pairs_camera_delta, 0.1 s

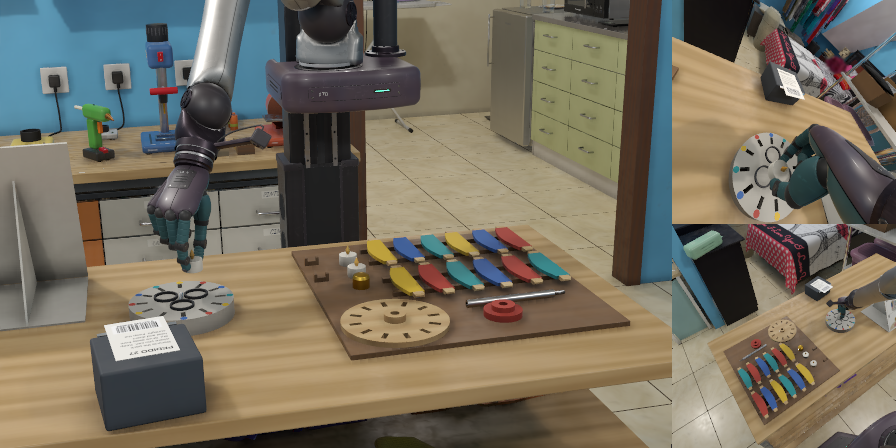R -216 52 1424, 3 95 30, -32 29 -90, 14, tips 16 26 124, 15 65 125, 6 45 62, -10 42 56, -22 41 51. Base. Camera 561, -3 -95 -30

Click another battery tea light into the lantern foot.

position x=+1 y=+4 z=+2 grip=-14 thumb thumb_x=+2 thumb_y=+19 thumb_z=-5 index index_x=+3 index_y=-18 index_z=-6 middle middle_x=+0 middle_y=-1 middle_z=+1 ring ring_x=+0 ring_y=+0 ring_z=+0 little little_x=+1 little_y=-1 little_z=+1 | base forward=+0 left=+0 turn_left=+0.0
